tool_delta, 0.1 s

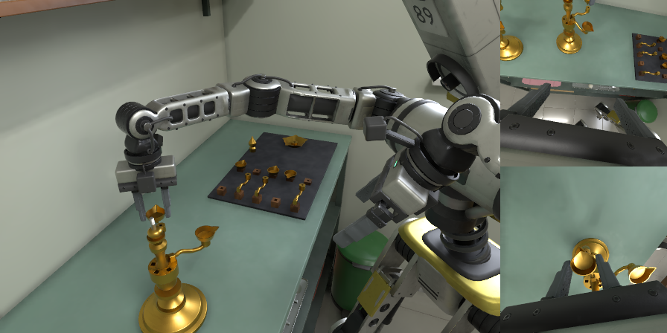R -219 453 573, -1 100 -4, 98 2 20, 41. L 150 338 410, -50 82 28, 50 0 87, 110. Base. Camera 665, -2 52 86, 100 3 0

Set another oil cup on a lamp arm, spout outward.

R503504507499500504490 L500500500 B500500500
